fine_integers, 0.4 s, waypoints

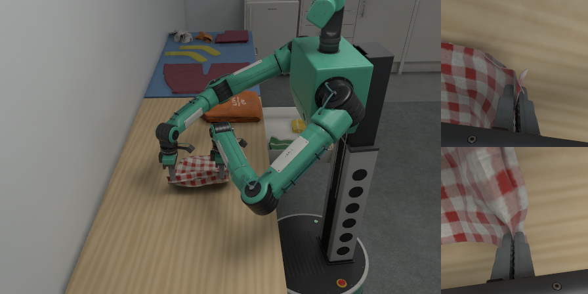R 672 45 884, 0 6 -100, 13 99 6, 2. L 467 59 883, 1 5 -100, 11 99 5, 4. Base. Camera 566 1330 1896, -6 -82 -57, -100 10 -3
67241,4505,88405,-1963,-31279,-894,229,46687,5920,88276,1760,31265,754,392,0,0,0

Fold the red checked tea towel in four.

67196,4305,88702,-1961,-31264,-932,184,46697,5782,88599,1759,31263,779,136,2,1,-1
